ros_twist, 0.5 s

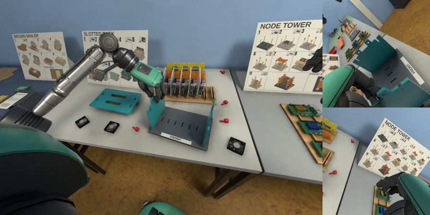R 480 -130 1071, 0 0 -100, 100 0 0, 96, tips 15 -12 123, 21 106 124, 4 106 125, -13 107 122, -28 104 102. L 441 239 931, 14 -6 -99, -8 99 -8, 1, tips 15 -38 124, 23 -53 126, 6 -53 125, -10 -42 56, -22 -42 51. Base. Head 28 37. Camera 159 41 1238, 58 37 -72, 46 -88 -9

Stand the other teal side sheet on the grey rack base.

right_twist: {linear: {x: 0.000, y: 0.000, z: 0.000}, angular: {x: 0.00, y: 0.00, z: 0.00}}
right_gripper: {position: 0.096}
right_thumb: {thumb_x: 0.000, thumb_y: 0.000, thumb_z: 0.000}
right_index: {index_x: 0.000, index_y: 0.000, index_z: 0.000}
right_middle: {middle_x: 0.000, middle_y: 0.000, middle_z: 0.000}
right_ring: {ring_x: 0.000, ring_y: 0.000, ring_z: 0.000}
right_little: {little_x: 0.000, little_y: 0.000, little_z: 0.000}
left_twist: {linear: {x: 0.001, y: 0.000, z: -0.005}, angular: {x: 0.00, y: 0.00, z: 0.00}}
left_gripper: {position: 0.000}
left_thumb: {thumb_x: 0.000, thumb_y: 0.000, thumb_z: 0.000}
left_index: {index_x: 0.000, index_y: 0.000, index_z: 0.000}
left_middle: {middle_x: 0.000, middle_y: 0.000, middle_z: 0.000}
left_ring: {ring_x: 0.000, ring_y: 0.000, ring_z: 0.000}
left_little: {little_x: 0.000, little_y: 0.000, little_z: 0.000}
cmd_vel: {linear: {x: 0.000, y: 0.000}, angular: {z: 0.000}}
head: {pan: 0.00, tilt: 0.00}
